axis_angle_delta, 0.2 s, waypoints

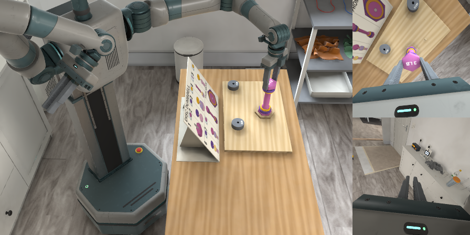R 360 -323 535, -3 -85 -52, -99 -6 16, 14. L 565 573 208, 0 0 -100, -3 100 0, 58. Base. Camera 1234 -529 1290, -54 44 -72, 67 74 -5

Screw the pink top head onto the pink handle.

right position: 0.0 0.0 0.0; rotation: -0.67 0.40 0.63 0.1
left position: 0.0 0.0 0.0; rotation: 0.25 -0.02 -0.97 1.5; gripper: 4.8
base: 0.0 0.0 0.0
